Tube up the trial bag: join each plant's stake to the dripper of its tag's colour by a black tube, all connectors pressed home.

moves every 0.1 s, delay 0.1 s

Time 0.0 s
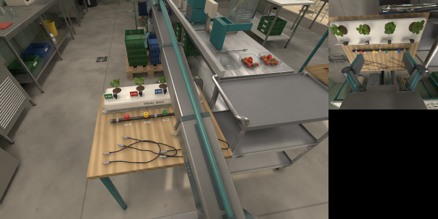C546 R488601469500600500599500515096e494553446

hold
R500498500
R500492500e500492500
R500483500e500483500
R500474500e500474500
R500469500e500469500
R500468500e500468500
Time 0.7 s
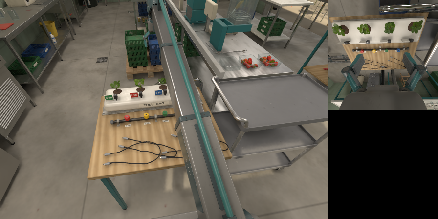C546 R488600469500600500599500515096e494553446

R500469500e500469500
R500472500e500472500
R500474500e500474500
R500476500e500476500
R500476500e500476500
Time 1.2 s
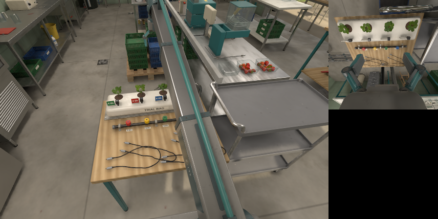C546 R488599469500600500599500515096e493552446

R500481500e500480500
R500488500
R500496500
hold
hold
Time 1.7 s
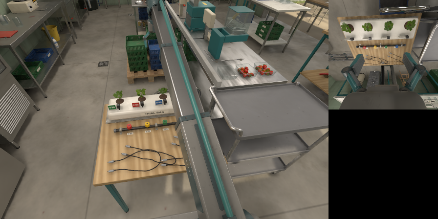C546 R488601469500600500599500515096e493553446

hold
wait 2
B500498501
B500491503
B500481506
B500469510
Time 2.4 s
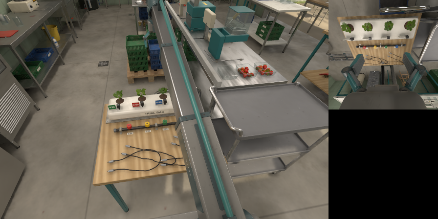C546 R488601469500600500599500515096e494553447

B500459514
B499450517
B498443519
B497437521
B496433523
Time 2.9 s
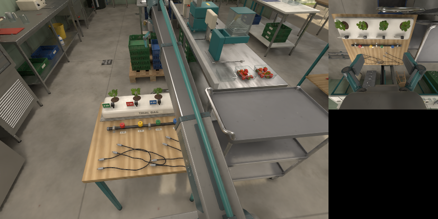C546 R488601469500600500599500515096e494553447

B495431523
B494432523
B493434523
B493438522
B492443519
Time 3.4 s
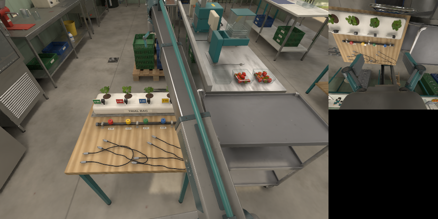C546 R488601469500600500599500515096e493553446

B492450517
B493459514
B494469511
B496479507
B498490504
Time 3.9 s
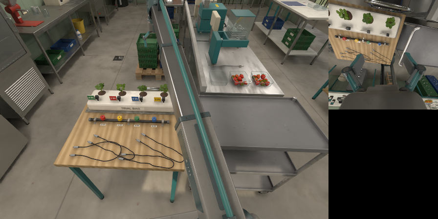C546 R488601469500600500599500515096e493553446

hold
hold
hold
hold
hold
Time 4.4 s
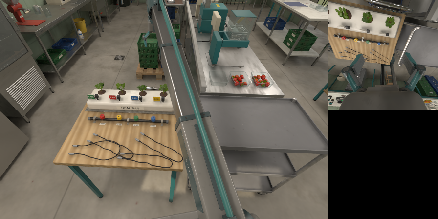C546 R488601469500600500599500515096e494553446

hold
hold
hold
R499503495499504502460
R498507488497509504460
R497514478495517507460
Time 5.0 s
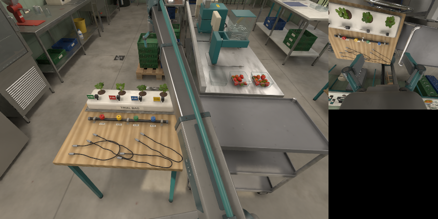C546 R488601468499600500599501513096e494553446

R496518470493524510460
R495522465492529512460
R494523463492531513460
R493523462492531513469
R493523462491531513500
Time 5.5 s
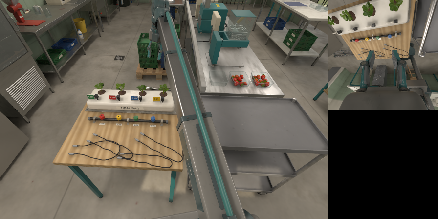C546 R486610455482598493596516475038e500561438

R494523462491531513500
R495523463491531513500
R494523462491531513500
R494523462492531513500
R493524463492531513500
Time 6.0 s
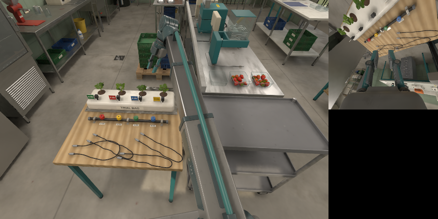C546 R483620439460592494570526433026e509574421

R494524463492531513500
R494526463491531514500
R495529463491531514500
R495535463491531513500
R495541464492530513500
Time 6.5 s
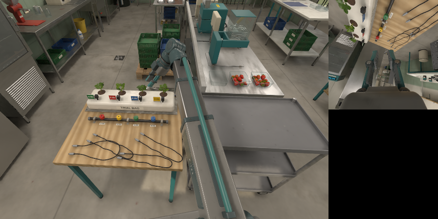C546 R481631423443582506527526407026e516589398

R495548466492528512500
R495554469493526511500
R496559473494523509500
R497562476495520508500
R498563479495518507500
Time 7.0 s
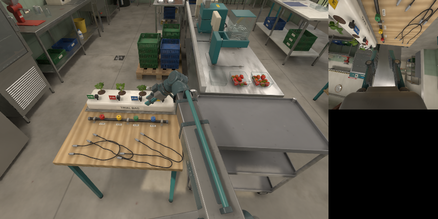C546 R478653410435573522485516402026e519612374

R498564481495516507500
R498564482496515506500
R498564482496515506500
R498564482496515506500
R499563482496515505500
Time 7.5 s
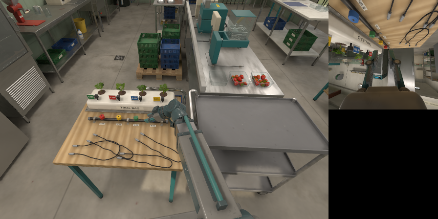C546 R477681402434568533461507408026e519637360

R499558485496513504500
R499551488497510503500
R499539492498506502500
R500528496499503501500
R500515498
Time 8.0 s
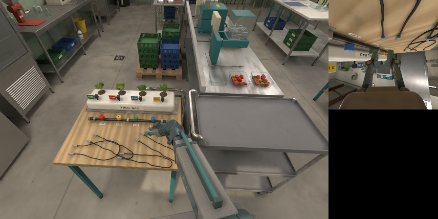C546 R477703396436565540447500415026e518657350

R500507500
R500503500
hold
hold
hold
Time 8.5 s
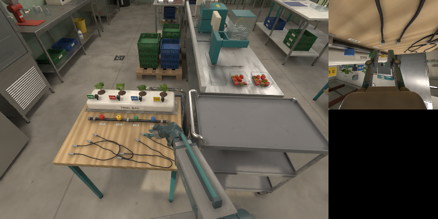C546 R477706396436566541446500416026e518660350

hold
R495503503500500500496
R489507507
R480514513500499501500
R475520517
R476523516501499501500
R481522512
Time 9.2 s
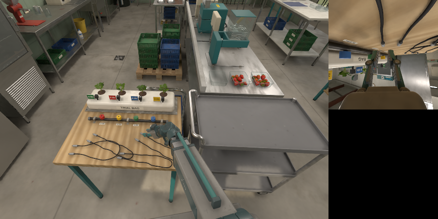C546 R471710400436565540447500415026e514664354

R489517507
R495512503500500500478
hold
R500503500
hold
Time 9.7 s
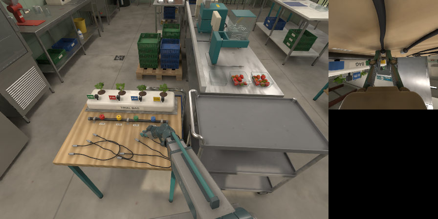C546 R466717403435564541447500415012e509670358

R500501500
R500496500500499499500
R500489501500498498500
R501478503501495493500
R503472506502492488500
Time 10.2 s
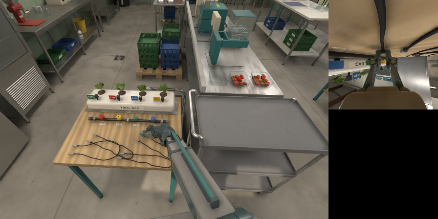C546 R466716403435565540448501415012e509669358

R505472509503487481500
R507476512504484476500
R508479514505482473500
R508482515505481472500
R508483514505481472500
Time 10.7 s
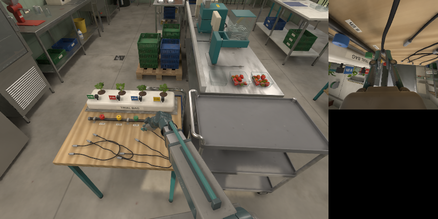C546 R468705407448579532467517407012e505654365

R508485515505481471500
R508487515505481471500
R507488515505481471500
R508489515505481472500
R508491514505480472500
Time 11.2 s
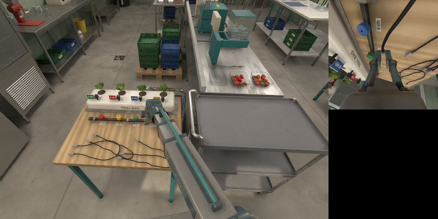C546 R472698413477593528505530405012e494642374

R508492515505480472500
R507493515505481471500
R507494515506481471500
R507495515506481471500
R508496515505481471500
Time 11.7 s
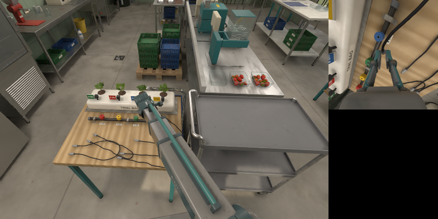C546 R475695420508594533544526414012e481639378

R507497516505481472500
R507499515505482473500
R506502514505483475500
R505506510504487480500
R503510507502491487500
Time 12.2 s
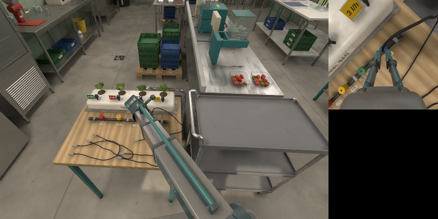C546 R478694426534582546573508432012e471644378

R502509504501495493500
hold
R500502500
hold
hold
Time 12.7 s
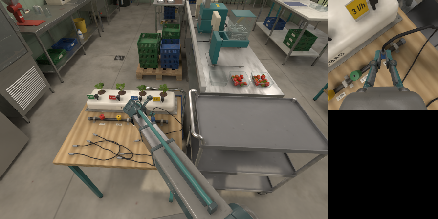C546 R479697428540577551579500438012e469649378

hold
hold
R500504499
R499508499501500500500
R499511499
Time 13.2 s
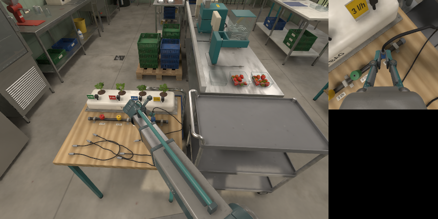C546 R479697428540577551579500438012e469650378

R499511499
R499512500
R500513500499500500500
R501514501498500501500
R501515501
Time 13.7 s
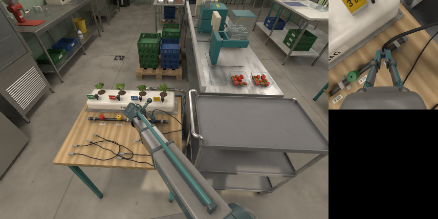C546 R479702428540576551579500438012e468654377

R501516501497500502500
R501516501
hold
hold
hold
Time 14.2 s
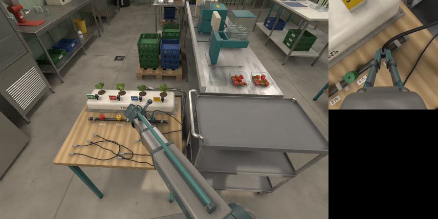C546 R479704428539576551579500439012e468656378

R500505501498501500500
R499500500500501500500
R499498500
R500498500500500500500
hold
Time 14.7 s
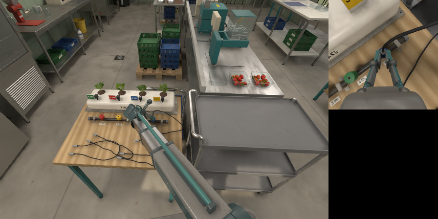C546 R479704427540576551579500438012e468655377

hold
R500498500500500500515
hold
hold
hold
hold
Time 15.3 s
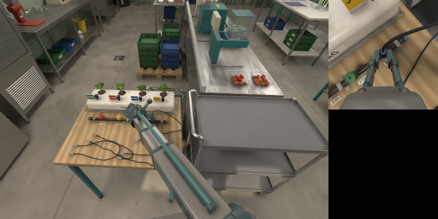C546 R479703428540576551579500438025e468655378

hold
R499499499
R497495496
R494489491500500501500
R490483484497502504500
R488480478494503509500
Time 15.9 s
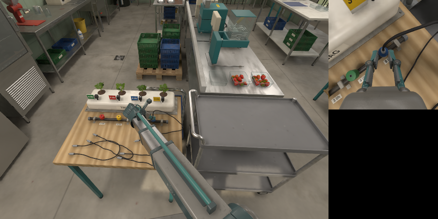C546 R478702426540576551579500438027e468654376

R488484476489506516500
R491490476485507521500
R494497479482509525500
R496501481481509526500
R497503483481509527500
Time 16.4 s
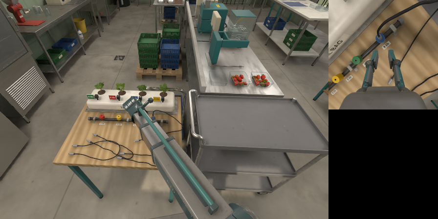C546 R474696417524591535572507431027e472642375

R497504483482509526500
R498505483482509526500
R498505482481509526500
R498504482481509527500
R497504482481509527500
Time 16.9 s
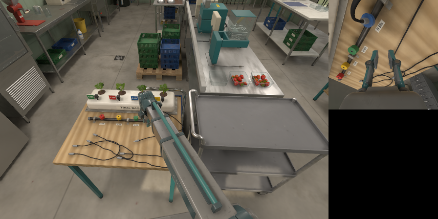C546 R472698409490599508558512420027e488639382

R497504482481510527500
R497504482481510527500
R498504482481509527500
R498505482482509526500
R498508483483508524500
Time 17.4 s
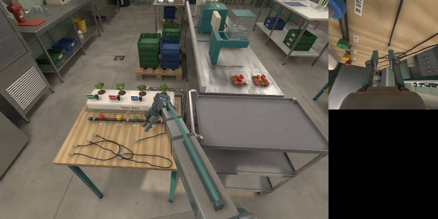C546 R471700401451586485542508409027e505647386

R499512485486507521500
R499514489490505515500
R500514494494503509500
R499510497
R500507499
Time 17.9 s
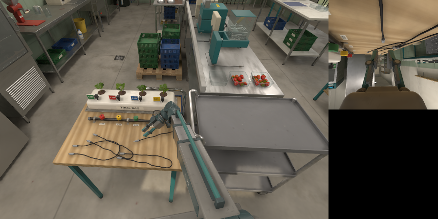C546 R471704396428565477531501405027e516661385

hold
hold
hold
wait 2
R494503498500501500496
R488508496500502500500
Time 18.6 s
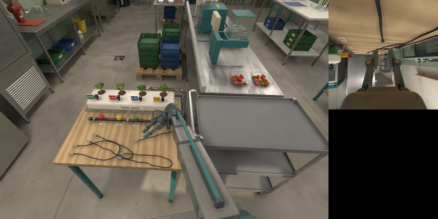C546 R471706395427564476531500405027e516663385

R478514493500503500500
R472520492500504500500
R472522492500504500500
R478522494500503500500
R487517496
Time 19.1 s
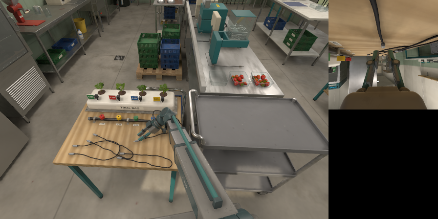C546 R462712393426564479527500404023e509668381

R494512498500501500477
R498506499
R500503500
hold
hold
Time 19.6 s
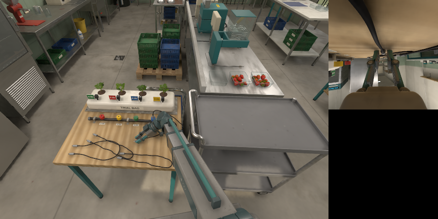C546 R459717392426564481526500403016e507672380

hold
hold
R500495500
R500487501501499499500
R500473505503497497500
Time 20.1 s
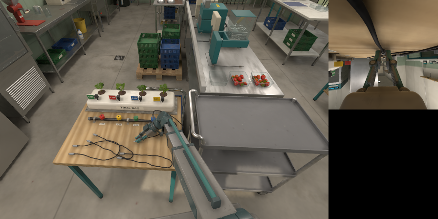C546 R459717392426564481525500403012e507672380

R500462510507495494500
R500452518512491490500
R500447525516488486500
R499444531520485484500
R499444533521484482500
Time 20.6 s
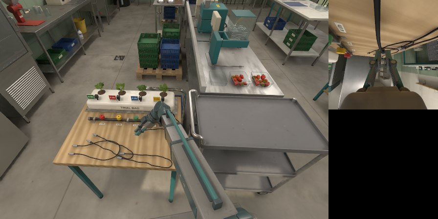C546 R459701397435574483535509407012e502654384

R499446535522483482500
R500450536522483482500
R500457538523483482500
R499463540523483481500
R499471542523484481500
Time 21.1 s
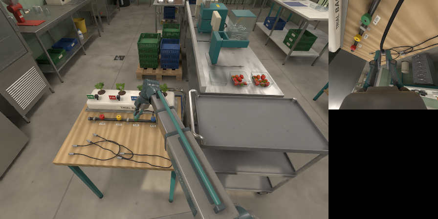C546 R459678412460592497561523424012e490626391

R498477543523484481500
R499483545523483481500
R499488546523483481500
R498491547523483481500
R498492547523483481500
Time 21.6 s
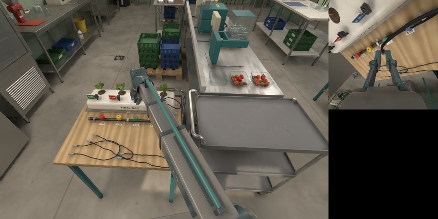C546 R458669431485596522584524451012e477616395

R498493547523483481500
R499495546523483481500
R499501544522484482500
R498508540520486484500
R498517530515489488500
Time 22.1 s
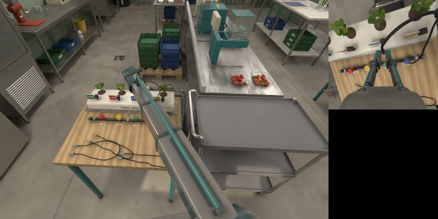C546 R458666451502586551597510480012e468619399

R499524520510493492500
R500526510
R500523504
R500515501
R500508500501500500500
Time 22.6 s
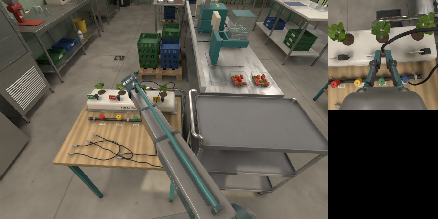C546 R457675460506577564600500491012e465631401

hold
hold
hold
hold
hold
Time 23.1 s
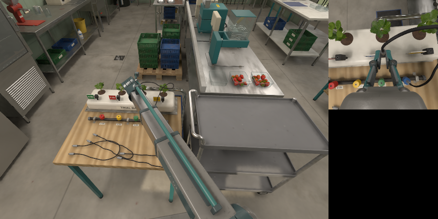C546 R457677460506576564600500491012e465633401

hold
hold
R500504499
R500508499
R500511499
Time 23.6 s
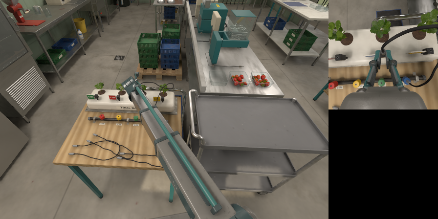C546 R457677460506576564600500491012e465633401

R500512500
R500512500
R500513501499500500500
R500514501498500500500
R501515501497500500500
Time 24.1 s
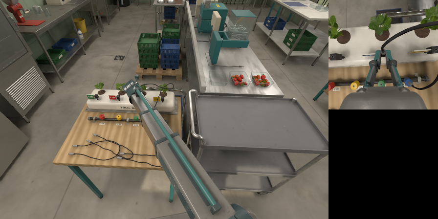C546 R457682459506576564600500491012e465637401

R500516501
R500516501
R500516502
hold
R501512502496500500500
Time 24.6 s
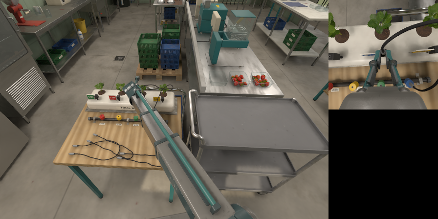C546 R457684460505576565600500491012e465639402

hold
hold
hold
R500511501
R500505500499500500500
R500500500500500499500
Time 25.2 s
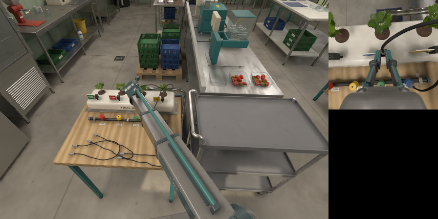C546 R457684460505577564600500491012e465639402

R500498499
hold
R501498500500500500500
hold
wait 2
R500498499501500500515
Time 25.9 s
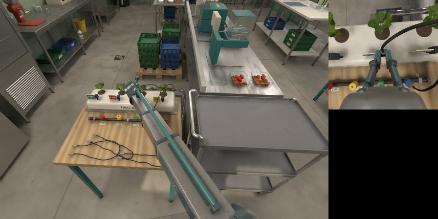C546 R457684459505577564600500492012e466638401

hold
hold
hold
hold
hold
R500497498
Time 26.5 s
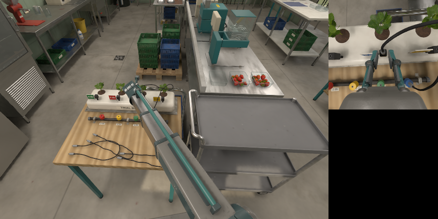C546 R457683459505576565600500492027e466638400

R500491494
R499481488
R499471481499501500500
R498464473498502502500
R498463465496505505500
